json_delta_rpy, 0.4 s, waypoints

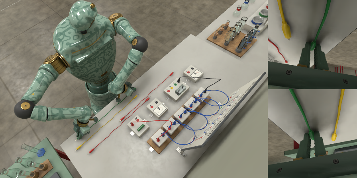R 426 -410 796, 1 -58 -82, 100 1 1, 10. L 421 62 796, 1 60 -80, -100 1 -1, 10. Base. Camera 968 -283 1854, -44 28 -85, 67 73 -11

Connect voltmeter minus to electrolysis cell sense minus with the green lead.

{"right": {"position": {"x": 4.3, "y": 7.6, "z": 31.3}, "rotation": {"roll": 4.5, "pitch": 0.0, "yaw": -1.0}, "grip": 0.00}, "left": {"position": {"x": 4.2, "y": 4.0, "z": 30.0}, "rotation": {"roll": -4.3, "pitch": -0.5, "yaw": 2.0}, "grip": 0.00}, "base": {"forward": 0.1, "left": -0.1, "turn_left": 0.0}}
